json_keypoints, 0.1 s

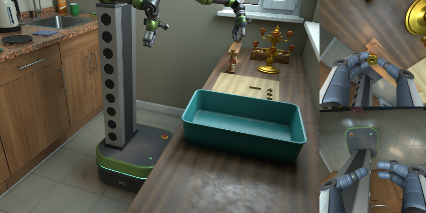R 141 -146 982, -13 -1 -99, 6 -100 1, 19, tips 0 -19 130, 12 18 131, -12 17 130. L 520 468 922, 0 0 -100, 65 -76 0, 16, tips 0 18 144, 12 -16 146, -12 -15 146. Base. Camera 683 -1462 1376, -30 83 -46, 93 35 3
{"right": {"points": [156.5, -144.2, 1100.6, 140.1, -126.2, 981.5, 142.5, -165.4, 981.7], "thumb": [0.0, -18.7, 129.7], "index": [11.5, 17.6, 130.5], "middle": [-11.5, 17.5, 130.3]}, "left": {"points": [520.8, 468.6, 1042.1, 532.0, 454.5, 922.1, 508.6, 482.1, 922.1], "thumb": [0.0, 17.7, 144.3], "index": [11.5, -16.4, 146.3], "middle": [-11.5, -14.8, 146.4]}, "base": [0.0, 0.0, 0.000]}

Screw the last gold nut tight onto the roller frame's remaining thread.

{"right": {"points": [156.9, -144.0, 1100.6, 140.4, -125.9, 981.5, 142.9, -165.2, 981.7], "index": [11.5, 17.7, 130.0], "middle": [-11.5, 17.6, 130.2]}, "left": {"points": [520.9, 468.4, 1040.4, 527.5, 459.7, 920.4, 513.4, 476.2, 920.4], "thumb": [0.0, 7.1, 140.5], "index": [11.5, -6.5, 143.1], "middle": [-11.5, -6.6, 142.9]}}
